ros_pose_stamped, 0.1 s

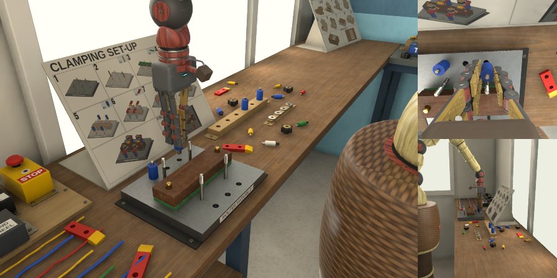R 517 170 92, 1 -1 -100, 11 -99 1, 20. Base. Camera 7 630 460, 59 -65 -49, -74 -67 -1
pose: {position: {x: 0.5173, y: 0.1699, z: 0.0920}, orientation: {x: 0.999, y: 0.054, z: 0.005, w: 0.004}}
gripper: {position: 0.0199}
base: {forward: 0.0000, left: 0.0000, turn_left: 0.000}

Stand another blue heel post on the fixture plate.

pose: {position: {x: 0.5170, y: 0.1716, z: 0.0868}, orientation: {x: 0.999, y: 0.053, z: 0.004, w: 0.001}}
gripper: {position: 0.0101}
base: {forward: 0.0001, left: 0.0001, turn_left: 0.000}
